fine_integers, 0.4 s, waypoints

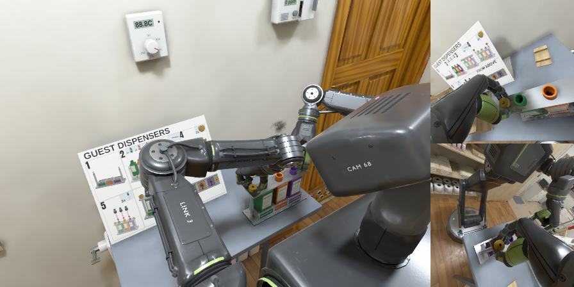R 407 -275 1046, 0 2 -100, -62 79 2, 21, tips 15 29 125, 24 66 125, 6 64 125, -10 40 66, -21 39 60. L 404 -69 1045, 0 0 -100, -96 -29 0, 23, tips 15 -27 125, 23 -64 126, 6 -65 126, -10 -40 66, -22 -39 60. Base. Camera -63 295 1625, 73 -37 -58, -48 -87 -4
40712,-27520,104616,-10262,29634,381,2076,1488,2929,12461,2418,6624,12524,615,6387,12475,-954,4042,6632,-2131,3928,5968,40420,-6886,104478,-25218,18725,11,2270,1460,-2665,12482,2337,-6381,12571,621,-6490,12565,-962,-4024,6578,-2169,-3912,5951,0,0,0

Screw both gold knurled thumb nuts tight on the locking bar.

40430,-27513,104302,-936,31381,135,267,1725,5450,11551,2208,5539,12218,549,5373,12034,-954,4042,6333,-2131,3928,5668,40193,-6739,104306,-18808,25149,157,222,1740,-5143,11630,2156,-5181,12133,620,-5400,12086,-962,-4024,6278,-2069,-3912,5651,3,19,1
